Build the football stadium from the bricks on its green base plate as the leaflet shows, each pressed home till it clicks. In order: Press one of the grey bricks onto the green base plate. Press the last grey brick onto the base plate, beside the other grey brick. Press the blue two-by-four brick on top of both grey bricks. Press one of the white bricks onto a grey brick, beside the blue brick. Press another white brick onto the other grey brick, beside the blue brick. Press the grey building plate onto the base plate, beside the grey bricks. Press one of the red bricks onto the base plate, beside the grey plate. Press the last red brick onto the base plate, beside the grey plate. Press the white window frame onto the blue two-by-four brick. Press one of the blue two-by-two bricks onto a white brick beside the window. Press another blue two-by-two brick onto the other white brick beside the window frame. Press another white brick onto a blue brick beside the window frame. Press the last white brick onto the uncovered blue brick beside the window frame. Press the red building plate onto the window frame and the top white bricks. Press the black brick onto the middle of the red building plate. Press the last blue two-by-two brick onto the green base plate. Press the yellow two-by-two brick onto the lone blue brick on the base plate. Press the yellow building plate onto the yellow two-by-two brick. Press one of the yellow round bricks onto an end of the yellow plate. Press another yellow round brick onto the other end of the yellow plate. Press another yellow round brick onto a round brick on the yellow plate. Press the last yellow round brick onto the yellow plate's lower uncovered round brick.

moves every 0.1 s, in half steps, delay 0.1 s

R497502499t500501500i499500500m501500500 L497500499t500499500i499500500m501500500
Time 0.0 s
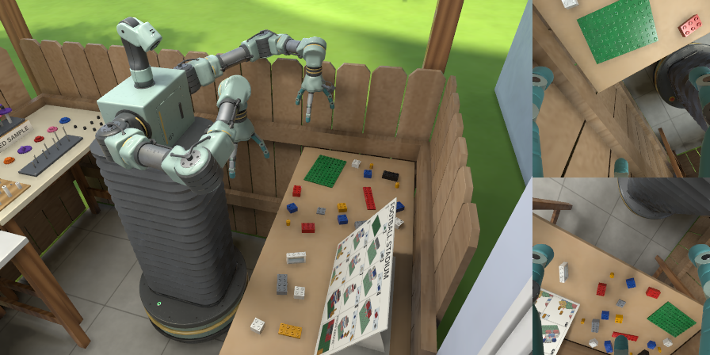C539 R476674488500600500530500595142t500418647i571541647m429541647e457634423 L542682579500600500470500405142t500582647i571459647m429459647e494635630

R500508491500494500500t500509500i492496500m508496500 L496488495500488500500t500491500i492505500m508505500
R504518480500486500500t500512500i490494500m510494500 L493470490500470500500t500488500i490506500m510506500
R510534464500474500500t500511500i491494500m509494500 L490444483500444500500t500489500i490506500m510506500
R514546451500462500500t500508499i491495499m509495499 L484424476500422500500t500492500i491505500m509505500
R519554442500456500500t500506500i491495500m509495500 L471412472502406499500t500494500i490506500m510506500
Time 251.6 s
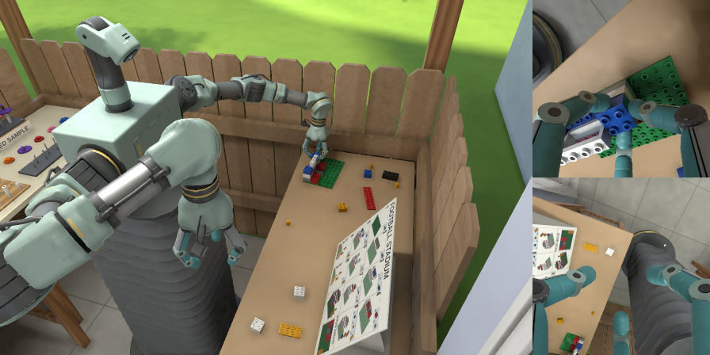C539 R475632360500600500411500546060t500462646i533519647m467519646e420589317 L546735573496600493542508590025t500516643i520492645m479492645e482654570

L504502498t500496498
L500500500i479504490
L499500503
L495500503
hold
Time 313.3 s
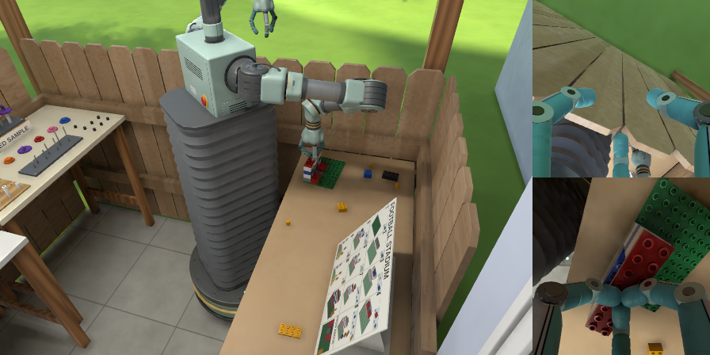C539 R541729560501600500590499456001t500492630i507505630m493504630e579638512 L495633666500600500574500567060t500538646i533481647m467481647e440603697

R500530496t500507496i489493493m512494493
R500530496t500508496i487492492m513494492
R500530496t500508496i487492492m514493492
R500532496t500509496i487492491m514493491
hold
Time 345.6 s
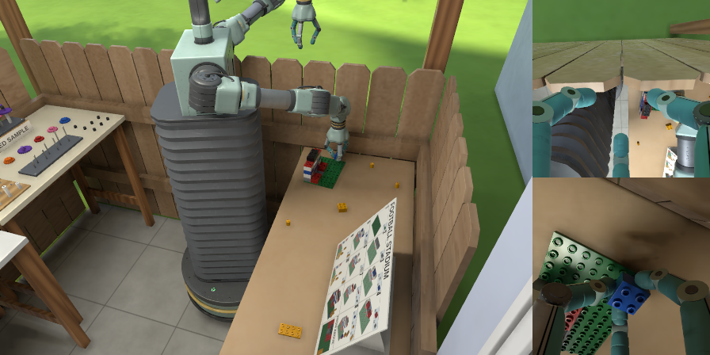C539 R570742578504600498590496457025t500486644i522512646m481509646e537649526 L535633628500600500598500518060t500538646i533481647m467481647e504602684

R498520496502498504500
R496516497
R496510497
R495504498
R495502498
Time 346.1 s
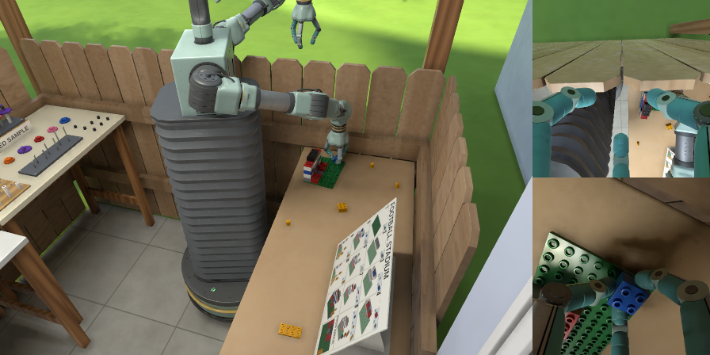C539 R570746578502600499591498458025t500486644i522512646m481509646e536652527 L535633628500600500598500518060t500538646i533481647m467481647e504602684

R494502496
R495502494
R497500493
R499500494
R502502495t500505498i476493489
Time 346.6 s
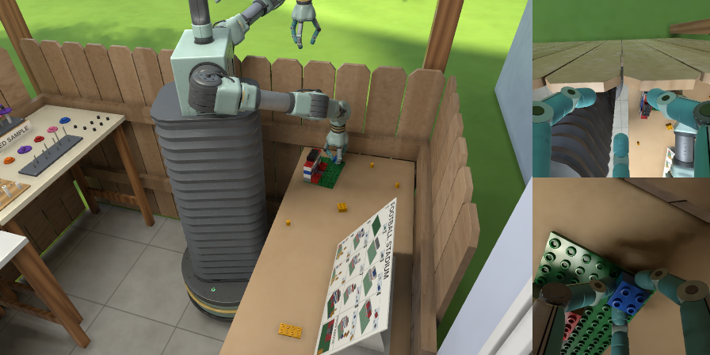C539 R569746578502600499591498458025t500486644i522512646m481509646e536652527 L535633628500600500598500518060t500538646i533481647m467481647e504602684

R504502498
R501502502
R497502504
R494502501
hold
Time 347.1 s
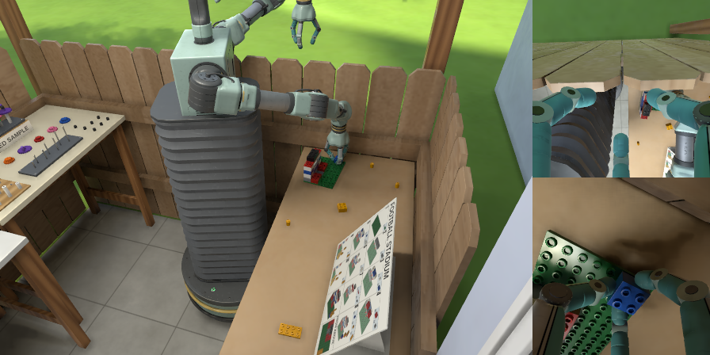C539 R570746578502600499591498458025t500485644i522512646m481509646e535652527 L535633628500600500598500518060t500538646i533481647m467481647e504602684

R496504495
Rm523496489
R496506495
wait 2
R496508495
R496514495
R496518495
R496518495
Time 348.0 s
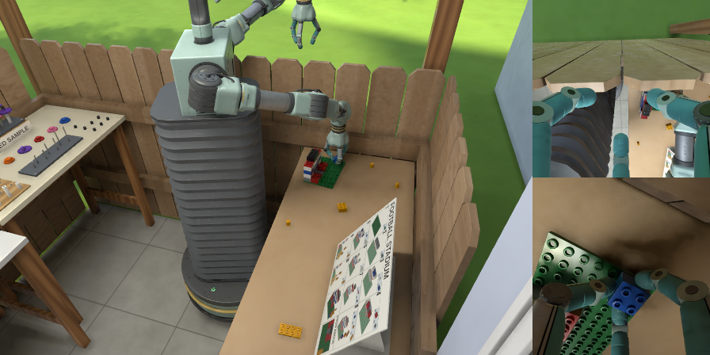C539 R570746578502600499591498458025t500486644i522512646m481509645e535652527 L535633628500600500598500518060t500538646i533481647m467481647e504602684

hold
R497520495
hold
Rt500509495i480490490m519491490
hold
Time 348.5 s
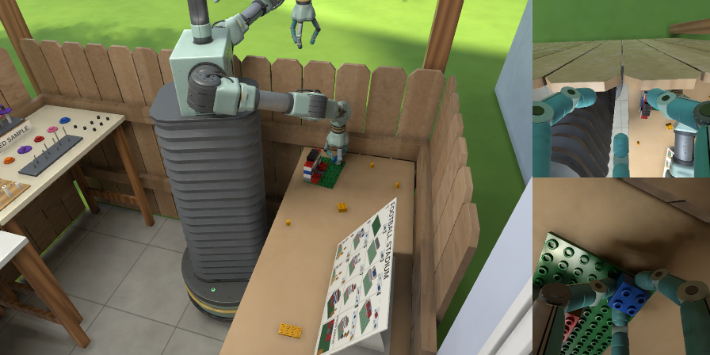C539 R570746578502600499591498458024t500486643i522512646m481509645e535653528 L534633628500600500598500518060t500538646i533481647m467481647e504603683

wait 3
R496520495
hold
R496522495
hold
hold
R496524495
hold
hold
R498504496t500506498i485492494m515493494
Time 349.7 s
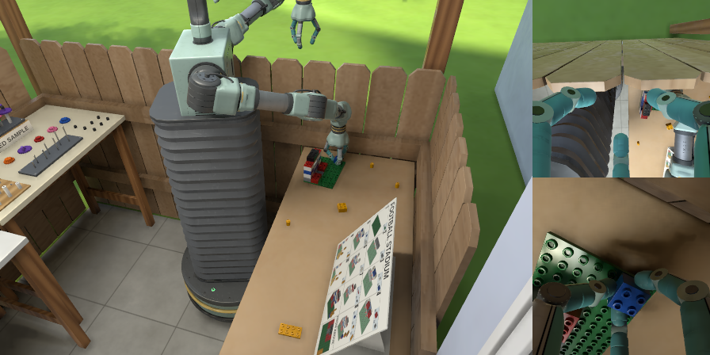C539 R570747578502600499591498458024t500486642i522512645m481508645e535653528 L534632628500600500598500518060t500538646i533481647m467481647e504603684

R496506497t500502499i495497498m505498498
Rt500499500i501500500m499500500
Rt500498500i501501500m499501500
R496504495t500497500i502502500m497502500
Rt500496501i503503500m496503501
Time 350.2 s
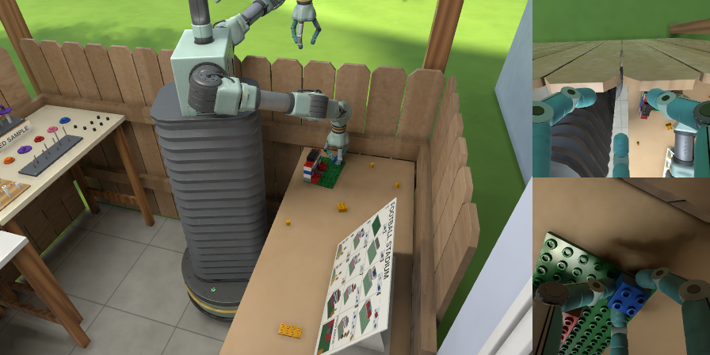C539 R570747578502600499591498458027t500485642i524512646m479509645e535653528 L535633628500600500598500518060t500538646i533481647m467481647e504603684

R496502495t500485503i507506501m492507502
R496498497t500481504m490508503
R496494497t500479504i503502501m489510503
R497490495t500489502i499500500m489509502
R496482497m495504501
